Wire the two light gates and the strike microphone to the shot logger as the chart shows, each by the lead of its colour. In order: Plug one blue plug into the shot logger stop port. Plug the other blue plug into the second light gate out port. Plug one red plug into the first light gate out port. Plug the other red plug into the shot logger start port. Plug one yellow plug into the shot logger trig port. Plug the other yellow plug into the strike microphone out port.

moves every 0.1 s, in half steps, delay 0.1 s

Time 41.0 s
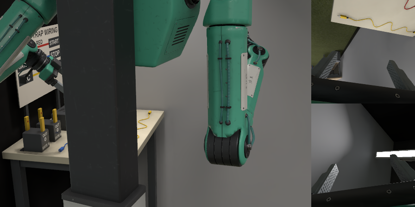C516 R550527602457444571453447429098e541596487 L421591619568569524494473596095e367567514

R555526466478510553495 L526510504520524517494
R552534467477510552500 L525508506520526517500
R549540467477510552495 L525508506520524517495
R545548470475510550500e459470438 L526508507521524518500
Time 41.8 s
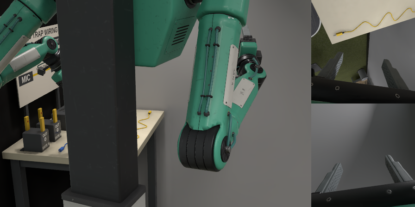C516 R570545588509461592503408461079e523585459 L432595623557579524537450578072e362568526

R523572465473510549495e536456421 L529506511519524519495
R519572462474510548500 L527506513519524519500
R514574464474512548496 L527506513519524519494
R509578463473512549500 L529506514519524519500
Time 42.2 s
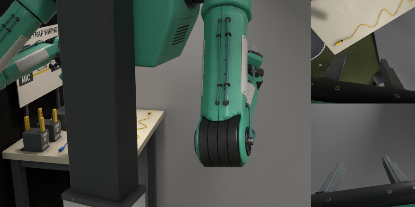C516 R574561581525486596536409478070e530576442 L438597626550583526558446562061e360569534

R503578462474512548495 L531504515519524519495
R500578460474514548500 L531504515517526518500
R494576461474516548495 L530504512517526518494
R489576462474516548500 L530506512516526520500
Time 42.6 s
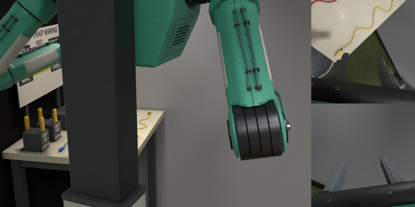C516 R574578573535516593565425488060e544566430 L444598629543586529575449542050e359571545

R485576460474516548494 L533506512516524520495
R482574462474518548500 L534506510516524520500
R478572464474518548495 L535506508515526521494
R476570468475520546500 L535506508515526521500
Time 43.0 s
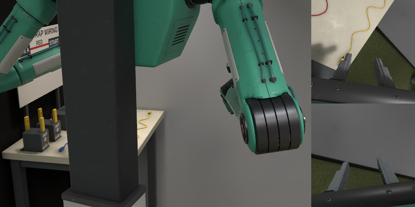C516 R571594565535545582587451490049e549561427 L451600631535588532588458521039e361573556

R474566474474522545493 L536506507513526520495
R470562483474524545500 L536508504510526521500
R471558493474524545492 L537508502510526521497
R475550510471526541500 L538508500510526521500
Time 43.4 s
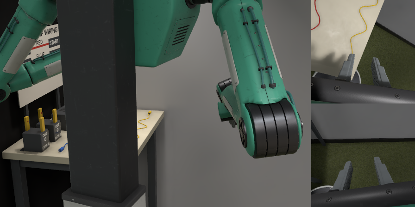C516 R565609560528570566596480480035e549565430 L459602633527590534596472499031e365575568

R481538530471528538496 L537510498510526521500
R493516562472530532500e484598630 L534510495509524520500
R508494588476528523500 L529510495507522519500
R522472592482522513500 L527508496506518516500
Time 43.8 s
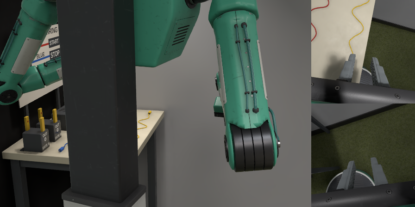C516 R562615569519587545592500462031e546581449 L467604632519591537597488479031e372578577

R527458581488516507500 L522508495505516515500
R525458561493510503500 L517504492504514512500
R518466542496508500500 L514502490504510509500
R510482521 L507500493
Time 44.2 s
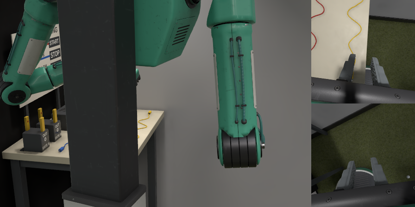C516 R567608586519591536588501452031e546594479 L471606632514591538595499468031e378580582

L502500497500502500500
hold
R500498496 L499498497
hold
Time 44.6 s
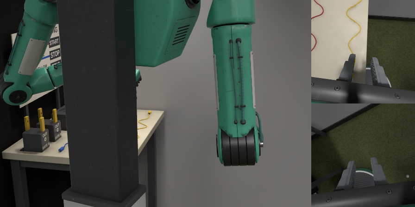C516 R568606588520592535587500451031e547595485 L472606631514591538594500467031e379581583

hold
L502498497
R500498496
hold
hold
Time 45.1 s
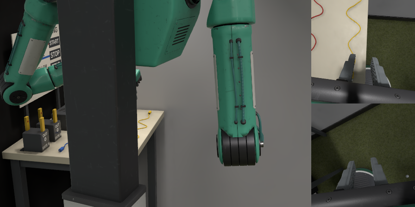C516 R568606588520592535587500451031e547595485 L472606631514591538594500467031e379581583

hold
L499498497
B501498503
B503495509
B505491517
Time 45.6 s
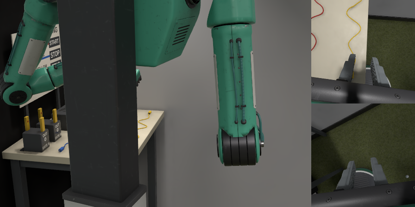C516 R568606588520591535587500451031e547595485 L472606631514591538594500467031e379581583

B507486523
B509482530
B512480536
B514477542
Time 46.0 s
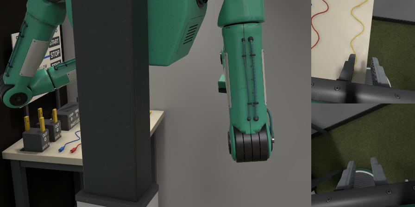C516 R569606596517591537591500458031e555595490 L470606631510591539597500475031e381581576

B516473548
B517469554
B519467559
B521465563
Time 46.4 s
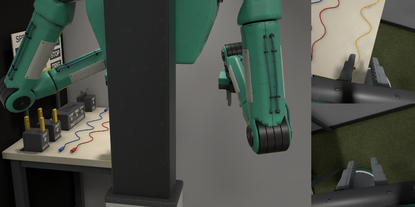C516 R569606611511591539596500472031e571595503 L466606631505591540599500490031e386581564

B523462568
B524459572
B526458575
B527457579
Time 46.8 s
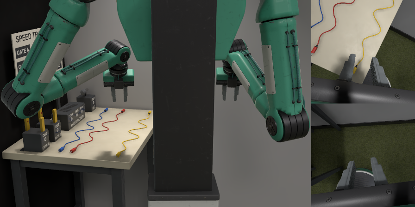C516 R567606631503591540600500493031e590595526 L461606629496591541599500510031e396581547

B527455581
B528454583
B529454583
B529453585
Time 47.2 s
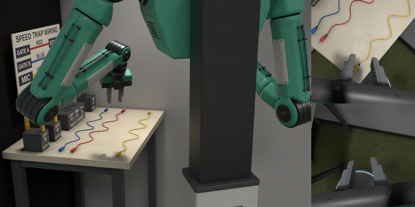C516 R558606653493591540598500518031e606595557 L456606626486591538594500535031e413581531

B529453584
B529453585
B529454583
B528455582
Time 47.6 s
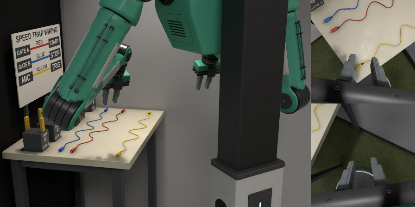C516 R543606674483592536591500542031e614595592 L452606621477591533582500557031e434581519

B527456580
B526457577
B525459573
B524461571
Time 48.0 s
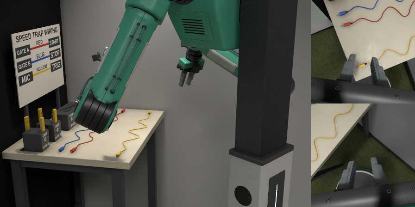C516 R525606689475592531578500562031e613595627 L449606616470591527566500575031e456581512

B522463567
B521465562
B519468557
B517471551
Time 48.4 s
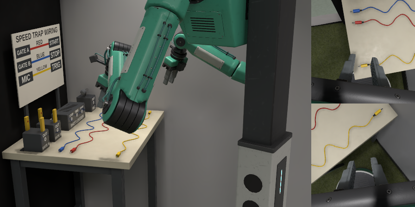C516 R508606698469592526564500577031e606595656 L447606612465591520550500587031e476581511

B515474546
B513477541
B510481534
B508485527
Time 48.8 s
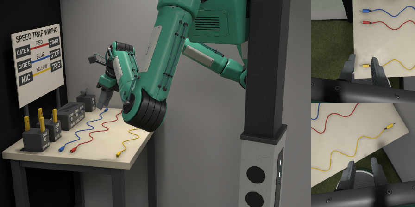C516 R495606702466592521553500585031e598595674 L447606609462591515538500593031e489581513

B507488520
B505492514
B502496508
hold
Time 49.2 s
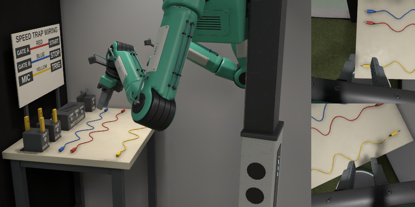C516 R489606704465592519549500587031e593595682 L446606607462591513533500595031e495581514

R502498497
hold
hold
hold
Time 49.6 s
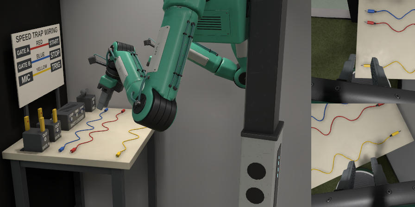C516 R489606703465591519548500587031e593595683 L447606606462591513533500595031e496581514

R483508515500504500500 L485510512500492500500
R465516530500510500500 L467522522500482500500
R449522543500520500500 L457526527500468500500
R439526551500532500500 L454526528501458498500
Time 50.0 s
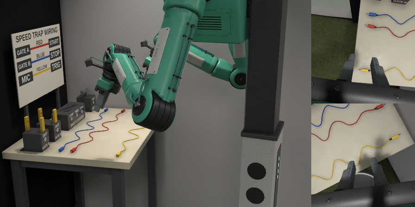C516 R484609707466592521553500585031e588596683 L442609610461591510523500597031e495583519

R432530554499540502500 L454528528501452498500
R430532557499544502500 L454532528500446500500
R429532559499546502500 L453530529500444500500
R428530561499548502500 L453530529502446501500e490516591
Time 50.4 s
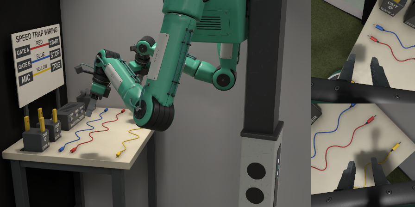C516 R469616720473592529576501565031e571597681 L431616616461592495486499599031e495590537

R428532561500548500500 L452530531502446501500e486508588
R426532560502546501500 L452532531503446499500e484504592
R427532558501546503500 L453532529503446499500e481500592
R429530559501548503500 L453532529502446501500e480494591
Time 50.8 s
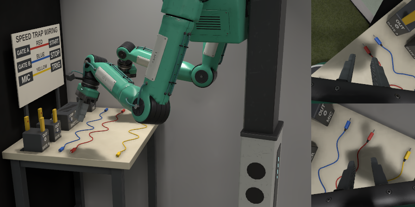C516 R452624733485592536594502535031e549594681 L420623623467593482447498585031e493592556

R432530558501546503500 L456530529502446501500e476486589
R433532560501544503500 L458532528502446501500e472480584
R442534553499538502500 L463534524502452501500
R452536545501532503500 L468534517502460501500
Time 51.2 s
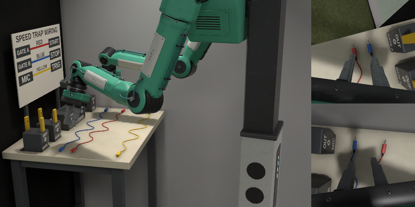C516 R437631745497592538600503501031e527585686 L410631629477593471418497557031e488590575

R470536536502520501500 L474536507502472501500
R487532525502510501500 L481536500502484501500
R499518513 L490522496
hold
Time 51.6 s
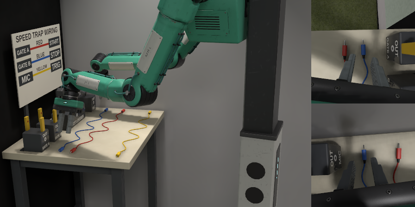C516 R431639752502592539599503488031e515576693 L404639631483593468409497541031e484586585

hold
hold
hold
L503498499500498500500
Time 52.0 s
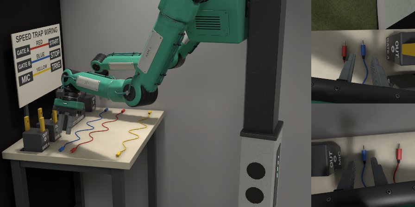C516 R431639752501592539599504488031e515576693 L404639631482593468409497541031e484586585

R501498498 L503498499
R499496497
hold
hold
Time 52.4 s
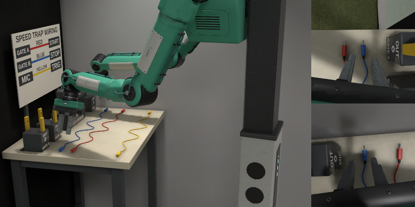C516 R430639752501592539599504489031e515576693 L404639631483593468408497540031e484586585

L501498498
hold
R504508500 L499508497
R505528503 L497528493499502502500
R504544505 L495542490
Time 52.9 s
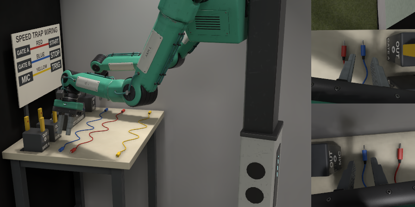C516 R431641753501592539599504489031e515576693 L404641630482593468409497540031e483586585

R505548508 L494546487
R505542508 L494540487
R506536509 L496534488
R505526508 L498526492
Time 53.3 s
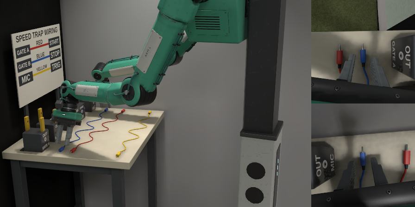C516 R431652754501592539599503488031e513574696 L402651628482593467409496541031e483586585

R503516507 L499516494
R502508504500500500492 L500508496500502500492
R502502501 L500504496
R503500499
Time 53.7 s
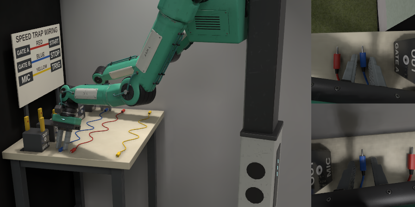C516 R431655756502592539599503488023e511571699 L401654627482593467409497542023e482586585

L501500498
hold
hold
R504496498500500500477 L503498499500500500477
hold
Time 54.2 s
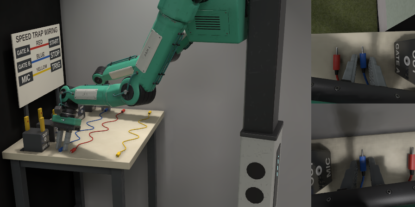C516 R431656756501592539599503488023e510571699 L401655627482593468409496542023e482586585

hold
hold
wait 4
R504496498 L502496497
hold
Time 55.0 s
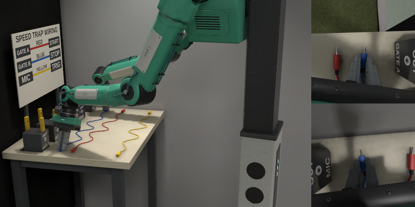C516 R431656756502592539599503488010e510571699 L401655627482593467409497542011e482586585

R504496498
L501498498
hold
R503494495 L503496499
R507476481 L512480503502504501500
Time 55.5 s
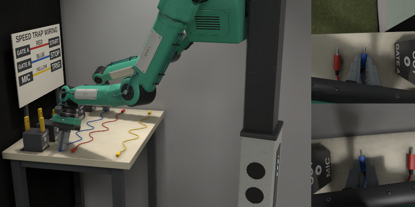C516 R431655756502592539599503488010e511571699 L401655626482593467409497542011e482586585

R512458463499498502500 L520466506501508503500
R511450445499484502500 L519464507502520504500
R508452436501466503500 L515470510505532508500e515514462
R499462431501454503500 L513474513506540509500
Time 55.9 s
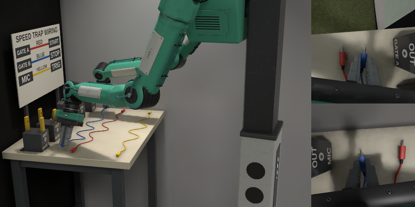C516 R433648749499592538600504493010e518579691 L404649628478593470413495549011e486588582

R491472428500448504500e546530472 L513476520509544508500
R485482427500446504500e540524483 L513478525509546508500
R484490425497446505500 L512480529509548508500
R483494423497446505500 L512480534510548506500
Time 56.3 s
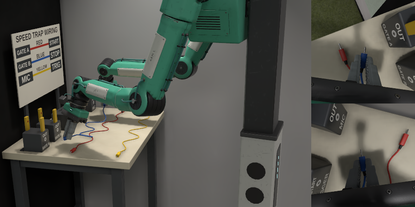C516 R431642734482592535595507530010e529586684 L407644632464592485433486573011e490591571

R483494423497444505500 L512484534511546505500
R483496423495444504500 L510488537511546505500
R483496423495446504500 L510492540511546505500
R483494423496446502500 L507494540512546503500
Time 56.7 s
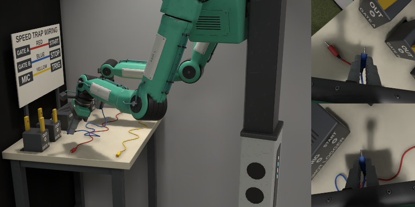C516 R427641717467592522575511566010e535589681 L409641640458591506464478590011e491592563

R486494422496446502500 L506496539513546501500e471490472
R486494422493446503500 L500498538513546501500
R483496423493448503500 L495502537512546500500
R469504430496460502500 L490506531511540498500
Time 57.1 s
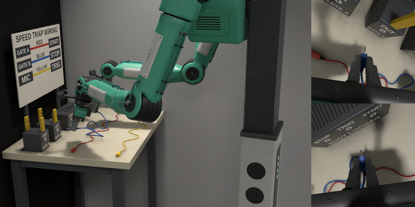C516 R423640700460591505542514589010e537590682 L410641648462588528497469595011e486590557

R454512442497474501500 L481508526508532498500
R451516466 L472512518506518499500
R459516490500496500500 L469514511503506499500
R477510502 L481508507
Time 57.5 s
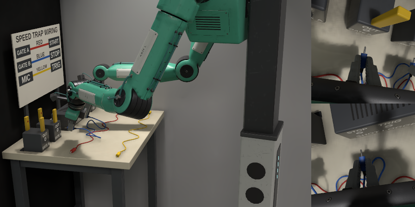C516 R414642688459591494523516596010e529587682 L405643654471587541519464591011e478587558

hold
hold
hold
hold
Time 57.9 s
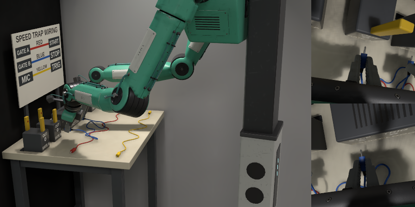C516 R411644688459591494522516596010e526585682 L403644655471586541519463591011e477586559

hold
R499500502
R501500503 L502498501
L502498501
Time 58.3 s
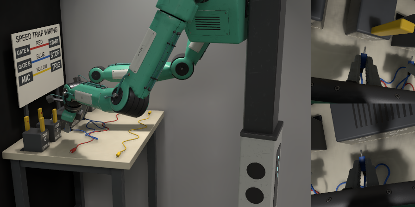C516 R410644688459591494522516596010e526585682 L403644655471586541519463591011e477586559

hold
hold
R495502504498500499500 L496500500500502500500
R490504508 L490500501
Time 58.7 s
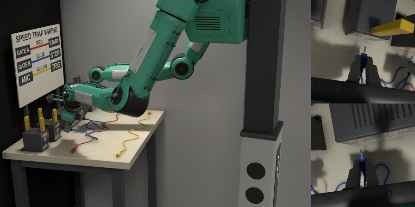C516 R410644689459591494522516596010e526585682 L402644655471586541519463591011e477586560

R489502510 L487500501
R488500507 L489498502
R490498505 L490498501
R491498504 L490498501499500497500
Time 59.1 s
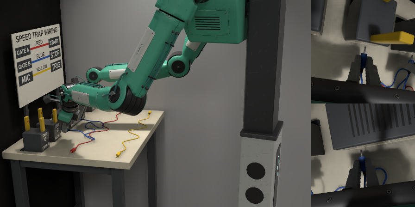C516 R407645690460591494522516596010e522583684 L399645656472586541520463591011e475585561

R489498502 L489498502
R488498504 L488496504500500500500
R485498505501502498500 L485498505
R481498507 L481498504
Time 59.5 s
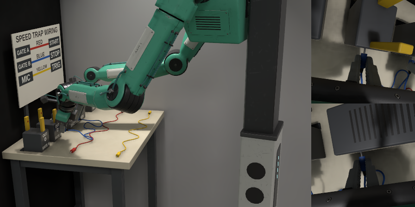C516 R405645691460592493522516596010e519581684 L397645656473587541520463591011e473584563

R479498508 L478498505
R476500508 L475498505
R476500508
L478498505
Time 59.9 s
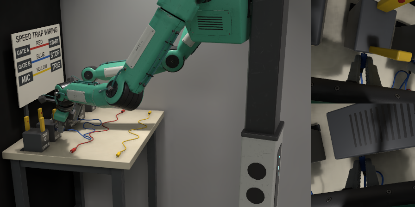C516 R403645691462592493522516596010e514577685 L395645656474588541520463591011e471582565

hold
hold
R495498504501500503500 L494498501501500503500
R506500502500500500500 L504498498502500501500
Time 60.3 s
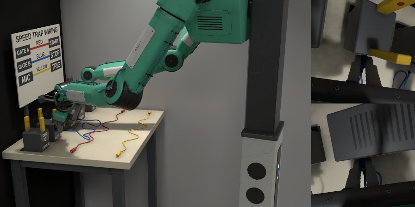C516 R403645691462592493522516596010e514577685 L395645656474587541520463591011e470582565

R509500501 L507498497
R507500500500502500500
hold
hold
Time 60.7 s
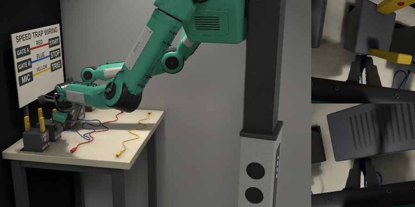C516 R403645691462592493523516596010e516579685 L395645656474587542520462590011e471583564

R503500502500500500520 L503498499500500500520
R504496500 L503496499
R521478501 L513486491499494502500
R541462507500504500500 L522474483496486502500
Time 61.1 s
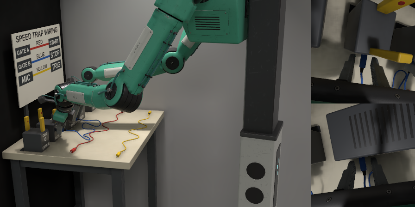C516 R403645691462592493522517596030e516579685 L395644656473587542520462591031e472583564

R553458529500518500500 L525474480494472501500
R553462551503534499500 L517478480490460501500
R544474568506548499500 L515484481487452501500e525512523
R534486576506556499500 L511484479487448501500e523510531
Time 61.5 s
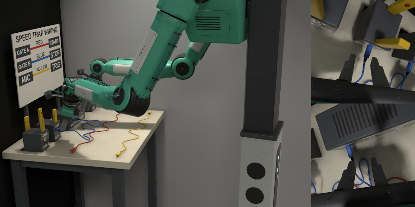C516 R414637699462592501539515591030e527585684 L399640651464588530498467595031e478586562

R526492578506558499500 L512484474487446499500e521508537
R526496578507558497500 L513482473487446499500e518506542
R526494578505558496500 L512484470486446496500e513502544
R527494577505558496500 L512486467487446494500e507498545
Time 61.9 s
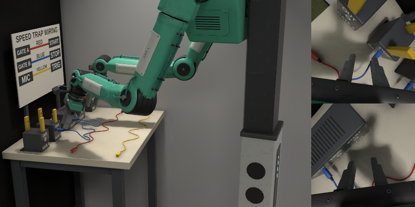C516 R420636716468593520574511566030e529586683 L402636646458591505460476589031e483589568

R527494577505558496500 L509488468487446494500e501494546
R527494577505556496500 L505492465488446492500e497492546
R529496578505556496500 L505496465489446491500e493490545
R528500575503556495500 L505502465492448490500e489488543
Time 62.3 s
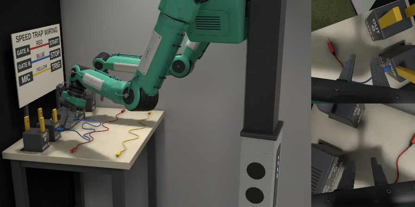C516 R425635733482593533595508530030e525584685 L403635638466592482427486567031e484588577

R525502568503552495500 L506506473494452491500e487486539
R523506560503546495500 L504510479494458491500
R519518548502532497500 L504516483495468492500
R512524536501518498500 L501518487498478496500
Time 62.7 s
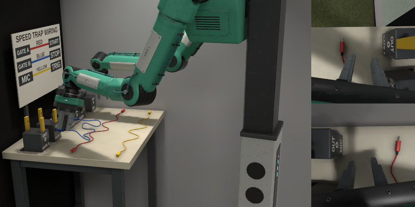C516 R430637747499592538600504493030e518579690 L403637633481593468408495538031e482586585

R509516520500508500500 L503512492499488497500
hold
hold
R502498497
